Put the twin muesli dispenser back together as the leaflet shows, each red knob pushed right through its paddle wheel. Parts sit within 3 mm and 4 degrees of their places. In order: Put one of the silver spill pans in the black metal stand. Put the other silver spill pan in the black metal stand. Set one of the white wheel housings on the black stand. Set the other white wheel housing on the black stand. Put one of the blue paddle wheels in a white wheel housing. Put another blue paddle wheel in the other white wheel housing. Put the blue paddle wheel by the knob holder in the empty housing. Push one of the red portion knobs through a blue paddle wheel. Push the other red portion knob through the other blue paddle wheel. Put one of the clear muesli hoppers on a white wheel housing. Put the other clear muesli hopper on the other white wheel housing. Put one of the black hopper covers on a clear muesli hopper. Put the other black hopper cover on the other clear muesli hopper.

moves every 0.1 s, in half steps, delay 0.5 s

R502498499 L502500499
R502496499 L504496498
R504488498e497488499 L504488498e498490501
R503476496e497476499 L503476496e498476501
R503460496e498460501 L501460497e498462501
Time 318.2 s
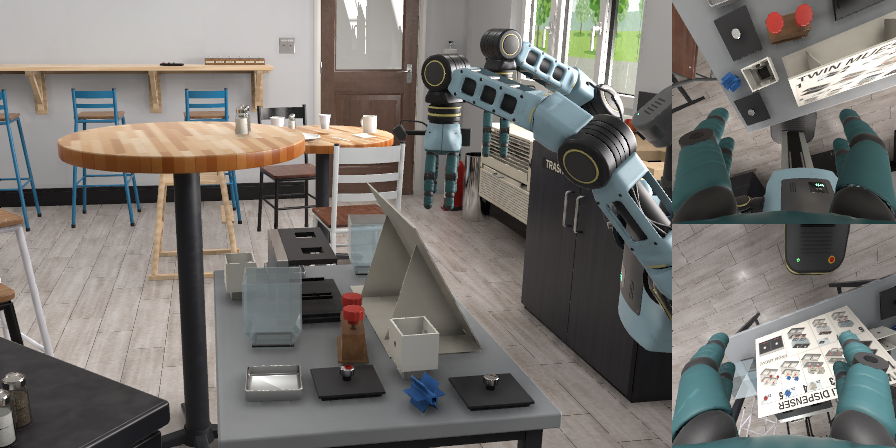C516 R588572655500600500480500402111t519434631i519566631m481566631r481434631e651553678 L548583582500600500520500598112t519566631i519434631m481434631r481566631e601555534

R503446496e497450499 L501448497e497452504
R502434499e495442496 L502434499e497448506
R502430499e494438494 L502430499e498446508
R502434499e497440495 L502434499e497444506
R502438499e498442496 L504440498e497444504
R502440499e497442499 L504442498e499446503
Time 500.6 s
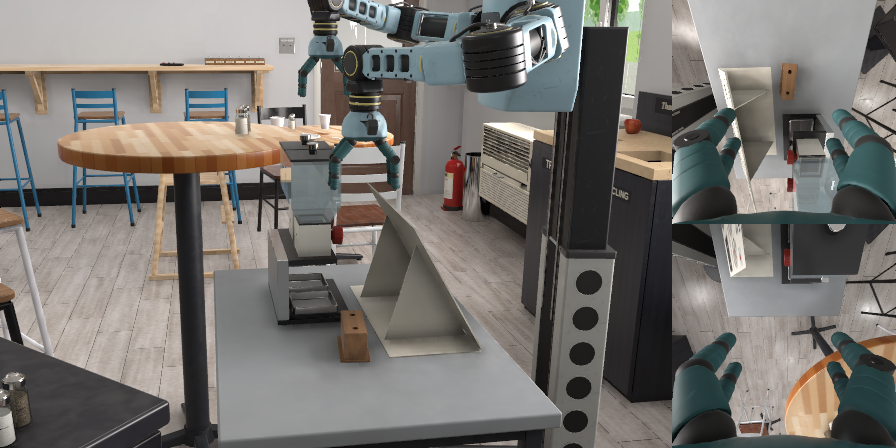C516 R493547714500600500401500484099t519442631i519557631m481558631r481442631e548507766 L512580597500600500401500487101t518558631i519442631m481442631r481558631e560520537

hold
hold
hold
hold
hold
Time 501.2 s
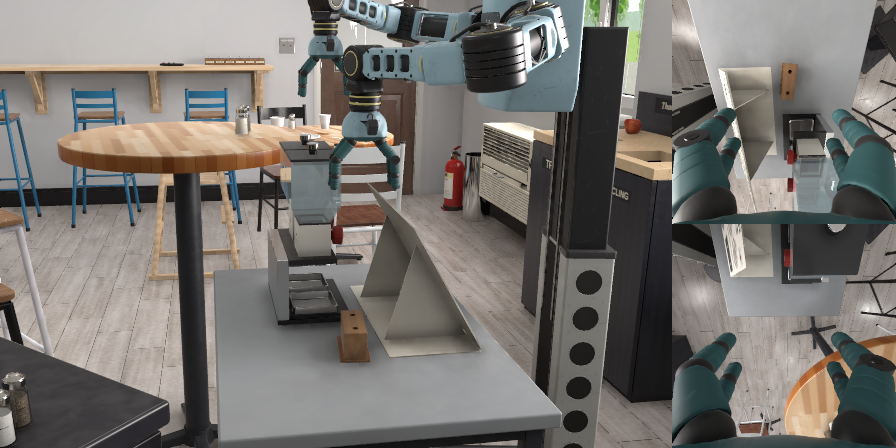C516 R494547714500600500401500484099t519442631i519557631m481558631r481442631e548507766 L512580597500600500401500487101t518558631i519442631m481442631r481558631e560520537

done
